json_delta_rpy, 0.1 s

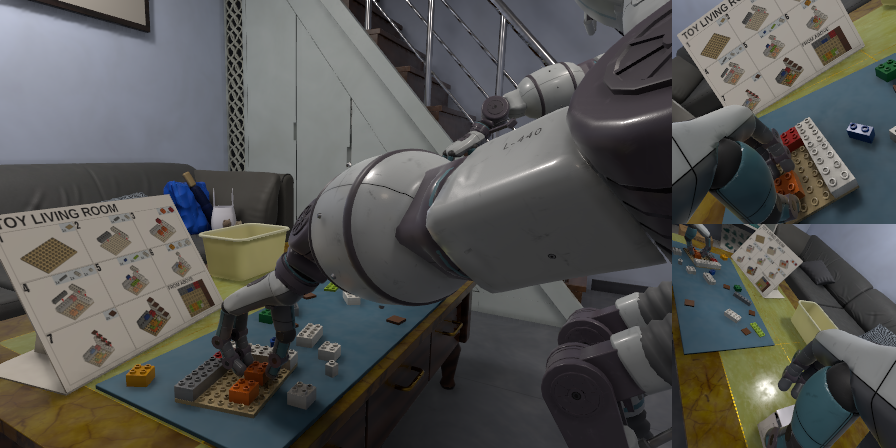R 542 -458 276, 0 0 -100, 70 71 0, 50, tips 22 23 153, 30 93 155, 6 93 154. L 558 405 45, 5 -2 -100, -96 -27 -4, 27, tips 22 -33 153, 34 -81 155, 9 -81 154. Camera 105 865 369, 55 -82 -16, -83 -56 1

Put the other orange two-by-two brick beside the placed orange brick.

{"left": {"position": {"x": -1.8, "y": -0.1, "z": -0.1}, "grip": 0.10}}
